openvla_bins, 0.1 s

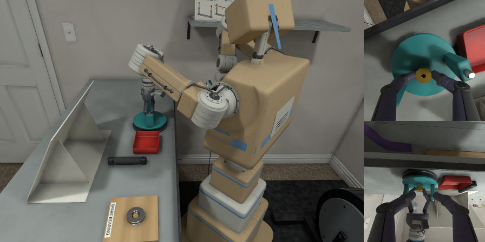R 2 -71 1093, -79 54 29, 6 54 -84, 35, tips 0 -26 146, 0 26 147. L -163 -36 1130, -4 84 54, -26 52 -82, 28, tips 0 21 145, 0 -23 146. Base. Camera 653, 4 -84 -54

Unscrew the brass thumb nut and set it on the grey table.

123 130 126 128 125 129 72 128 128 128 128 128 128 128 126 127 128 128 128 26 128 128 128 128 128 128 128 128 128
